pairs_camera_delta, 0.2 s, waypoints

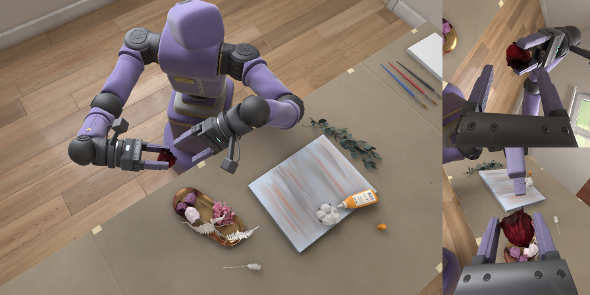R -133 23 752, 98 9 18, 7 70 -71, 42. L -75 7 731, -81 46 36, -58 -56 -59, 56. Camera 906, 2 -43 -90

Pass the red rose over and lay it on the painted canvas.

R: position x=+0 y=+0 z=+0 grip=-1 | L: position x=-15 y=+8 z=+6 rotation rx=-0.1 ry=+0.0 rz=+0.0
